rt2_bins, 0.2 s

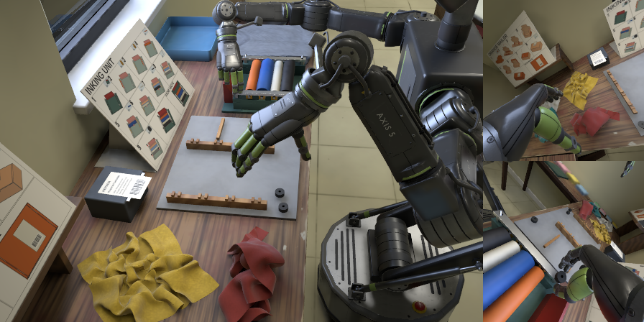R 574 -138 94, 1 1 -100, -28 96 1, 32, tips 15 23 124, 23 70 125, 6 70 126, -10 40 66, -22 39 60. L 400 448 329, 1 0 -100, -97 -25 -1, 96, tips 15 12 123, 21 -106 124, 4 -106 125, -13 -107 122, -28 -104 102. Base. Camera 347 999 829, 14 -72 -67, -99 -15 -5

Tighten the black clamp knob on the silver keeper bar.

0 128 128 128 128 128 128 173 128 130 128 128 126 128 128 126 128 128 128 128 128 128 128 128 128 128 128 128 128 0 128 128 128 128 128 128 128 128 128 128 128 128 128 128 128 128 128 128
